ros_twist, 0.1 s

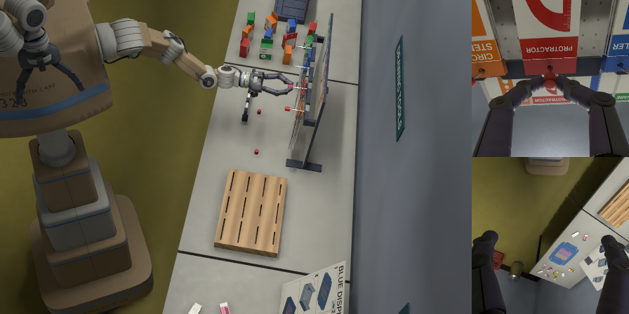R 253 50 702, 9 0 -100, 0 100 0, 126, tips 0 -74 146, 0 74 147. L 64 851 265, 50 87 3, -87 50 0, 9, tips 0 12 146, 0 -13 146. Base. Camera 1220 87 1729, -51 26 -82, 36 93 7

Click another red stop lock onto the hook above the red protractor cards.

right_twist: {linear: {x: 0.000, y: -0.003, z: 0.002}, angular: {x: 0.00, y: 0.00, z: 0.00}}
right_gripper: {position: 0.126}
right_thumb: {thumb_x: 0.000, thumb_y: 0.000, thumb_z: 0.000}
right_index: {index_x: 0.000, index_y: 0.000, index_z: 0.000}
left_twist: {linear: {x: -0.002, y: -0.004, z: 0.003}, angular: {x: 0.00, y: 0.00, z: 0.00}}
left_gripper: {position: 0.004}
left_thumb: {thumb_x: 0.000, thumb_y: 0.066, thumb_z: 0.025}
left_index: {index_x: 0.000, index_y: -0.091, index_z: 0.035}
cmd_vel: {linear: {x: 0.000, y: 0.000}, angular: {z: 0.00}}
